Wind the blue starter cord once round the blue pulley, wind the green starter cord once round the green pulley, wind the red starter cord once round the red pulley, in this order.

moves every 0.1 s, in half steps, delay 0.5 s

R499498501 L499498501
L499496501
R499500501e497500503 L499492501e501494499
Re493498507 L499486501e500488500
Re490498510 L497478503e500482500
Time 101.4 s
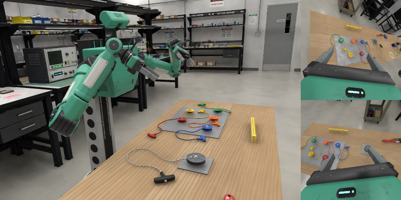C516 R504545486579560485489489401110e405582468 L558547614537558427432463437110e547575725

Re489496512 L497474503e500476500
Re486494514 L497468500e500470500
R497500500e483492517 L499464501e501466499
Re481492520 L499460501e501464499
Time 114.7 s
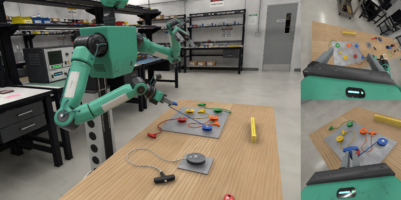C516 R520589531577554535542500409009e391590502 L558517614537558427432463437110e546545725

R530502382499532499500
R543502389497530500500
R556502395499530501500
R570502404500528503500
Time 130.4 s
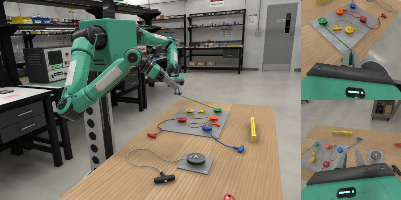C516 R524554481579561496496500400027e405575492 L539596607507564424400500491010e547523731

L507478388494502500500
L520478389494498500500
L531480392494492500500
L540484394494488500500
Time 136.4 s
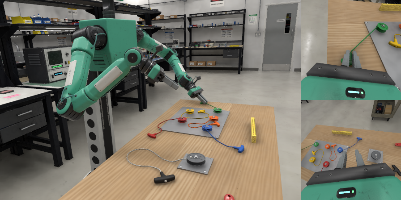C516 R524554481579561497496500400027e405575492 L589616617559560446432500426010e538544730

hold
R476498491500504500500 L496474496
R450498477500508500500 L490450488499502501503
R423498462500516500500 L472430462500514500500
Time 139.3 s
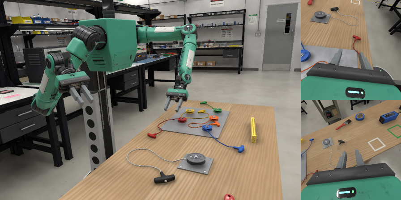C516 R441555439557561445430500428027e360578524 L516597524455558432417500556055e558500625

L484518488
hold
hold
L500496503500500500500
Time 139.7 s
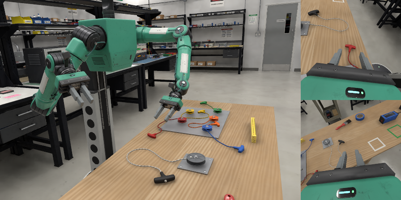C516 R441555439557561445430500428027e360578524 L503603509440558444431499573058e545506606

hold
hold
hold
hold
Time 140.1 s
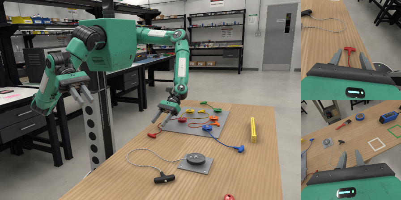C516 R441555439557561445430500428027e360577525 L501605507439558446434500575058e544510604

R500496506 L500498506
L500500506
hold
hold
hold
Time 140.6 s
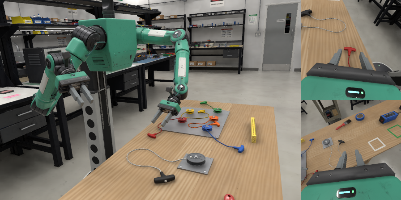C516 R441555439557561445430500428027e360577525 L501605507439558446434500575058e543510604

L488516492500500500472
L478532482e483550492
R500498503 L474542481
L483540486500498500500
L488534492e484546499
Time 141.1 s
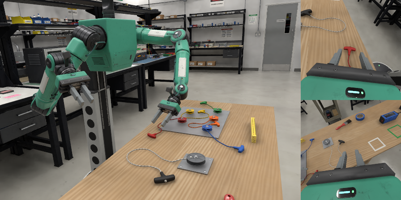C516 R441554439557561445430500428027e360577525 L501605507439558446434500575058e544510604

L493526499
L499514501
L499502501
hold
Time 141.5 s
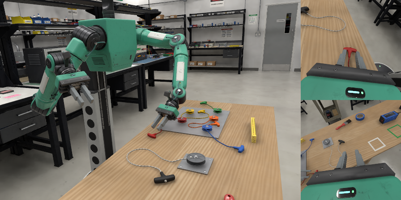C516 R441555439557561445430501428027e360578524 L498612504439558446434500575030e540520602

L499498501499500499470
hold
hold
hold
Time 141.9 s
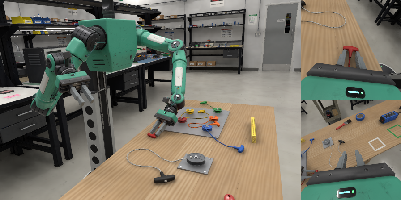C516 R442554440557561445430500428027e360578524 L497617503439558446433500575030e539525603

hold
hold
hold
hold
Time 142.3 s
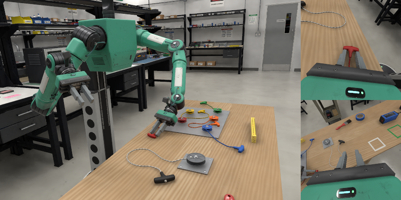C516 R442554440557561445430500428027e360578524 L497617503439558446433500575030e539525603

hold
hold
L499474501e509490505
L494446497499498501500e519478512
L484424479499492501500e516468507
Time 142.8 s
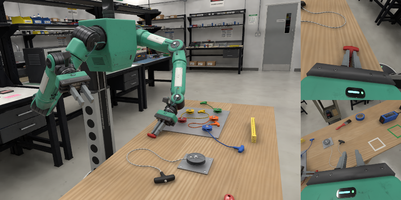C516 R442555440557561445430501428027e360578524 L497617503439558446433500575010e539525603

L474418458497486503500e503470494
L469434429496478504500
L474454409496470504500
L489478410496466504500
L512490423496468502500
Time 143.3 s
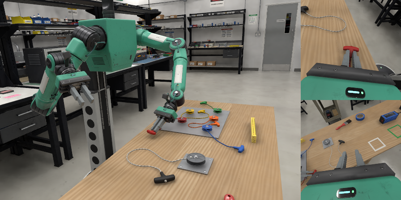C516 R442554440557561445430500428027e360578524 L495608501441557444432500573010e542520605

R500496506 L523496450496474502500
L523496475497482500500
L515498493
L504498498
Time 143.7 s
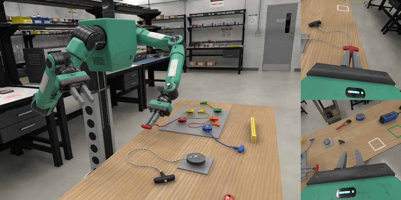C516 R441555439557561445430501428027e360578525 L491598484450555432419499559010e536518598

hold
hold
hold
hold
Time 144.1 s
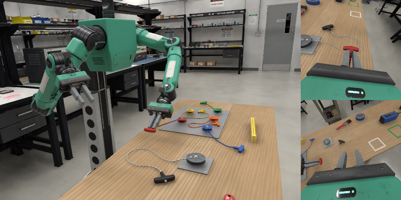C516 R442554440557561445430500428027e360578525 L495598476460553425412500547010e533520596

L514496494499492501500
L532496484497482500500
L552496478497472500500
L566494474497466500500
L576492476497462500500
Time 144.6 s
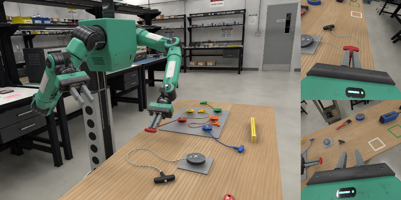C516 R441554440557561445430500428027e360578525 L495598476460553426412500547010e532521596

L579492478497462500500
L582492484497462500500
L587490489497460500500
L596488495499460499500
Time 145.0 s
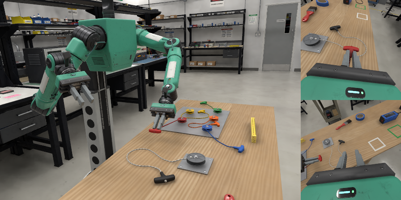C516 R441554440557561445430500428027e360578525 L503598472471552420406500534010e532522596

L605486500499462499500e499498499
L611484509499466499500e509510511
L614488520500472500500e516514518
L617490531500478500500e520506519
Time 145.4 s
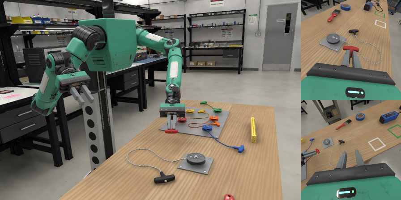C516 R441554440557561445430500428027e360578525 L520597468493551414400500508010e532522596

L613492538497482500500e523500522
L610494550499484499500e530498529
L602496558500484500500
L595494566500486500500
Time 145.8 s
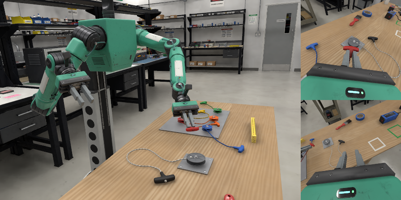C516 R441555440557561445430501428027e360578524 L542594468516550415402500482010e534523598

L589492574500488500500
L580486584500490500500
L571482593501490501500
L562482600503492500500
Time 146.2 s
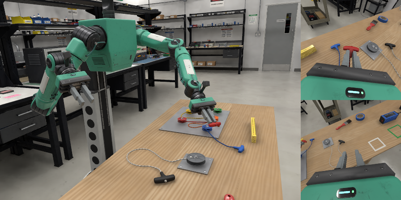C516 R442554440557561445430500428027e360578525 L565593476526550418405500469010e541522605

L550480604503494500500
L541482608501496501500
L531486612501498501500
L521492614503498503500
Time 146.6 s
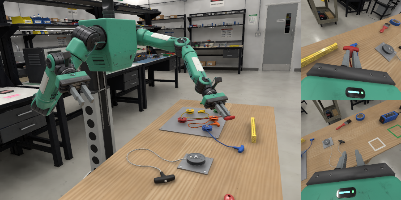C516 R442555440557561445430501428027e360578525 L584592491533550420408500461010e553519619

L511496616503500503500
L501498615504502501500
L491500616503504500500
L479502615501506501500
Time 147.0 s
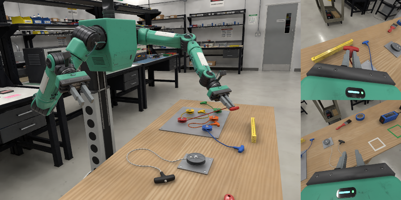C516 R441554440557561445430501428027e360578525 L594588513537552423410500457010e564514639

L467504613501508501500
L454504609500510500500
L444504602499510499500
L431504595496514499500
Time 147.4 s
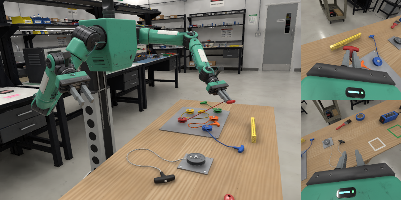C516 R442554440557561445430501428027e360578525 L596587536536554424410500457010e569511662

L421502588496516499500
L408504578496518499500
L400504567496522499500
L392502555497524500500
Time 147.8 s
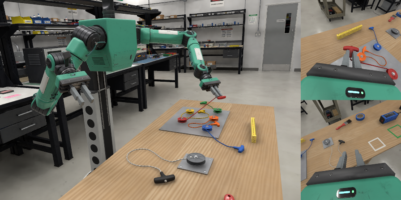C516 R441554440557561445430501428027e360578525 L589588559532554422407500462010e568512685

L388502545499526501500
L381504532499530501500
L375506521499532501500
L376504509500532500500
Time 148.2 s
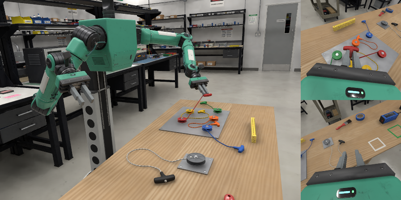C516 R442554440557561445430500428027e360578525 L572589576524552418404500473010e563516705

L374502496500534500500
L377502482500536500500
L382502470501534501500e524510432
L389502457503532500500e529506406
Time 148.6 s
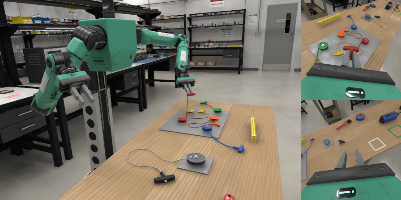C516 R442554440557561445430500428027e360578524 L549589584508550414400500491010e559518712

L394504446503530500500
L404502433504528498500
L412502424507524498500
L425502417508518497500
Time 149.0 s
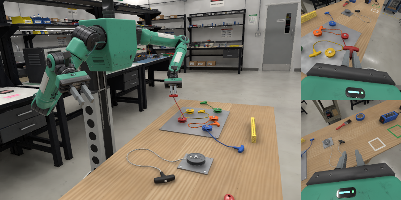C516 R442554440557561445430500428027e360578524 L524590582487550415401501515010e562520703

L434502410510512496500
L448502401507506496500
L462502398506500497500
L478502393503496497500
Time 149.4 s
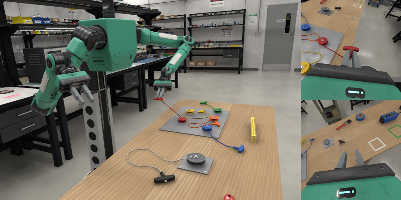C516 R442554440557561445430500428027e360578524 L503591570470553421406500535010e568519676

L495502390501492499500
L510502388497486500500
L523506389496484502500
L533518396496482502500
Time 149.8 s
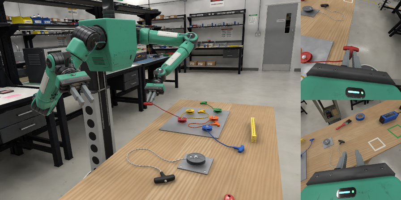C516 R441555439557561445430500428027e360578525 L490592550466558426409500542010e565513644

L540528400496480502500e465548453
L540544414494482500500e467566468
L541556428494484500500e465572475
L531560450497488500500e467570482
